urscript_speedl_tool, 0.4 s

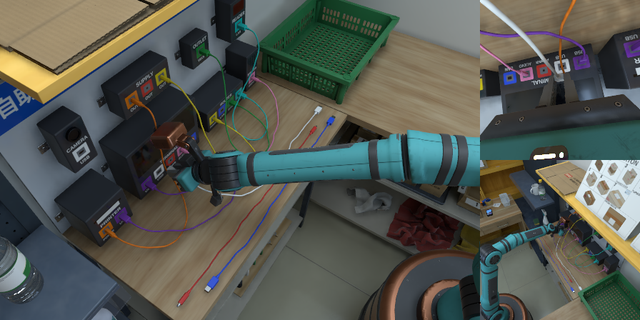R -173 816 625, -67 59 45, -56 0 -83, 16. Camera 906, 0 78 63, 100 0 0

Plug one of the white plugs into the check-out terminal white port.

speedl(in_tool([-0.001, 0.004, 0.001, 0.00, 0.00, 0.00]), a=5)
rq_move(255)
